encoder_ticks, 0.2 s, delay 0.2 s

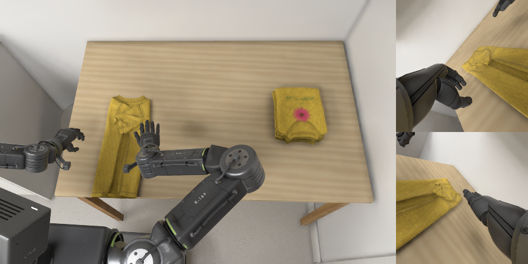R joints 100 49 -126 134 24 -60 96, 447 -125 910, 13 3 -99, 96 26 14, 25, tips 47 87 63, 23 120 81, 4 129 85, -14 120 84, -33 103 72. L joints 98 52 -123 135 24 -61 93, 447 131 912, 14 -4 -99, -96 25 -14, 26, tips 13 -20 105, 18 -59 106, 3 -58 106, -11 -59 102, -23 -61 91. Torso joints 719. Base. Camera 51 -361 1952, 40 6 -91, 6 -100 -4
3187,2609,618,3577,2321,1363,3135,25,47,87,63,23,120,81,4,129,85,-14,120,84,-33,103,72,3161,2640,649,3584,2317,1359,3105,26,13,-20,105,18,-59,106,3,-58,106,-11,-59,102,-23,-61,91,719,0,0,2048

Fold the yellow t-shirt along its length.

3188,2609,618,3577,2323,1362,3133,34,63,64,77,20,110,92,4,120,94,-14,118,86,-33,102,73,3161,2640,649,3584,2317,1359,3105,26,12,-20,105,18,-59,106,3,-58,106,-11,-59,102,-23,-61,91,719,0,0,2048
